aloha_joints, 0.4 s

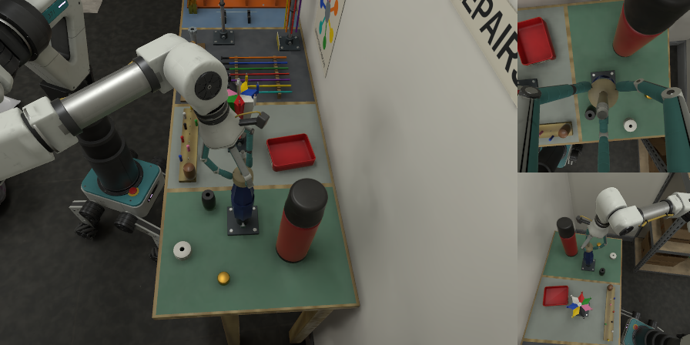R joints 115 49 -97 104 97 -85 159, 648 -223 248, 23 7 -97, -22 -97 -12, 42, tips 0 -28 199, 23 14 199, -24 13 199. Torso joints 320. Base. Camera 788 -625 911, -13 53 -84, 95 30 4
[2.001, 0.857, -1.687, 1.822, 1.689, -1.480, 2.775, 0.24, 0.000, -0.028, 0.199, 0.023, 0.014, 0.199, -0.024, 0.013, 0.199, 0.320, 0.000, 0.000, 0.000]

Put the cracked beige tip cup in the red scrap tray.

[2.013, 0.853, -1.672, 1.808, 1.708, -1.499, 2.749, 0.15, 0.000, -0.008, 0.193, -0.001, -0.001, 0.190, 0.001, -0.001, 0.190, 0.320, 0.000, 0.000, 0.000]
